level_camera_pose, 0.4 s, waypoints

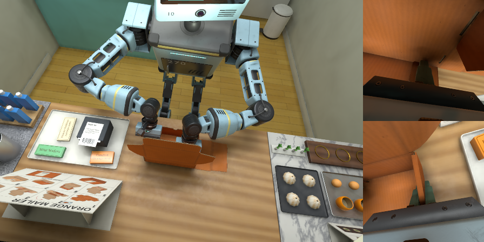R -87 871 349, -7 85 -52, -99 -1 12, 9. L 92 874 290, -3 90 -42, 99 -2 -10, 0. Base. Camera 898, 7 86 50, 100 -8 0
R478718337493585448401499512009 L523719322497590458599498490000 B500500500

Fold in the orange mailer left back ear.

R478720337494586449401499511000 L527702330493595468599504490000
